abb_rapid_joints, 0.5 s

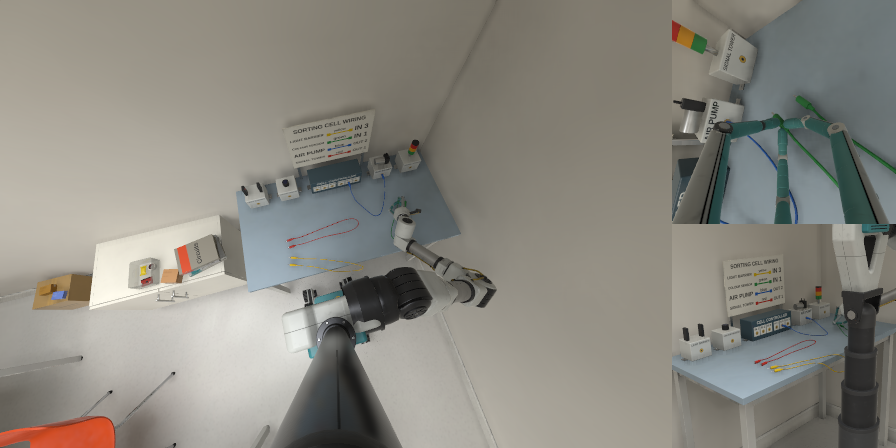R joints -23 56 -18 106 -17 -45 -91, 484 -516 35, 69 -33 -64, -58 28 -77, 7, tips 0 -14 199, 8 2 198, -7 2 198. Torso joints 481. Base. Camera 27 -26 1180, 35 -9 -93, -27 -96 -1
MoveAbsJ [-23.1,55.8,-18.1,106.4,-16.9,-45.4,-90.9], vmax, fine, tool0;
g_MoveTo 6.6;
Set_thumb [0.0,-14.0,199.4];
Set_index [7.6,1.6,197.8];
Set_middle [-7.1,1.6,198.0];
Set_torso [481.0];
Set_base [0.0,0.0,0.0];

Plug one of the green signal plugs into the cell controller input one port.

MoveAbsJ [-16.3,50.5,-26.4,115.4,-22.6,-55.0,-97.0], vmax, fine, tool0;
g_MoveTo 4.9;
Set_thumb [0.0,-13.8,199.3];
Set_index [-5.6,0.5,193.3];
Set_middle [6.8,0.3,193.3];
Set_torso [480.0];
Set_base [0.0,0.1,0.0];
